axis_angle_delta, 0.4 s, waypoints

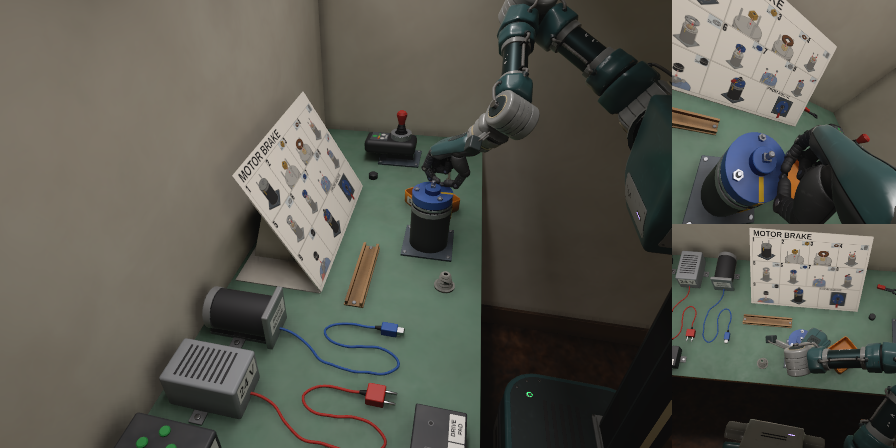R 448 -74 139, 6 -3 -100, 90 -44 7, 0, tips 15 35 106, 19 56 109, 6 45 65, -10 43 57, -21 41 52. Base. Camera 422 813 682, 23 -77 -59, -96 -26 -4

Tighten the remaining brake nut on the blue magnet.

position: -0.1 -0.2 -0.2; rotation: 0.01 0.00 -1.00 14.8; gripper: 0.0; thumb: 0.5 1.6 -1.0; index: 0.3 -1.7 -1.2; middle: 0.0 0.0 -0.2; ring: 0.0 0.0 0.0; little: 0.0 0.1 -0.1
